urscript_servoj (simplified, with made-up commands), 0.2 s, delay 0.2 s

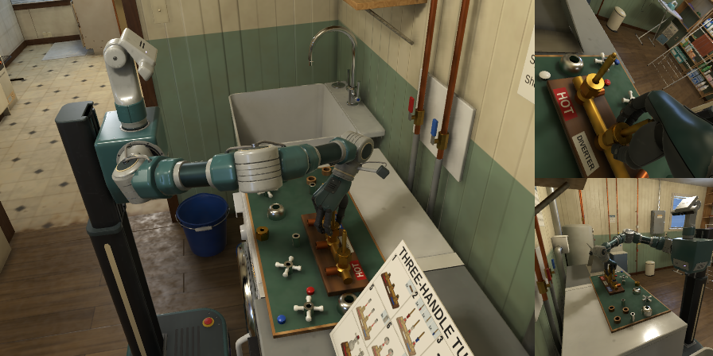R joints 108 30 -120 71 -69 113 -1, 547 -234 105, 0 0 -100, -82 -58 0, 30, tips 13 24 124, 24 68 125, 6 69 125, -10 43 56, -22 42 51. Torso joints 638. Base. Camera 296 -1163 903, 8 83 -55, 99 -13 -6
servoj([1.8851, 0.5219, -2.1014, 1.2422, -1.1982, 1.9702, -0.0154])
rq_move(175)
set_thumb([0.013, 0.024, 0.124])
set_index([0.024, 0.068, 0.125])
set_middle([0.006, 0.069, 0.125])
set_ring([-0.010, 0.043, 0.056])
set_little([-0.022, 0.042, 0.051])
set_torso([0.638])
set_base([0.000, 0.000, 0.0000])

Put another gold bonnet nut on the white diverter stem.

servoj([1.8499, 0.5214, -2.0800, 1.1397, -1.0846, 1.9909, 0.1679])
rq_move(161)
set_thumb([0.014, 0.021, 0.124])
set_index([0.024, 0.070, 0.125])
set_middle([0.006, 0.072, 0.125])
set_base([0.000, 0.000, 0.0002])
